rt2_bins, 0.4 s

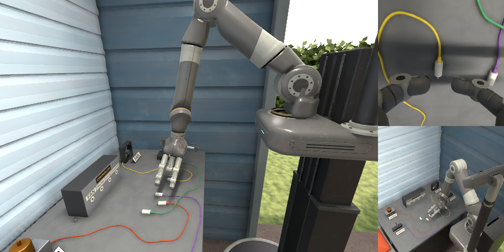R 515 -20 59, 16 2 -99, 2 100 2, 27, tips 0 -27 158, 30 125 157, 0 24 160, -30 124 157. Base. Camera 310 646 509, 17 -93 -31, -98 -18 -2

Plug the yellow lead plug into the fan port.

0 129 126 118 129 131 125 210 128 128 128 128 128 128 128 128 128 128 128 128 128 128 128
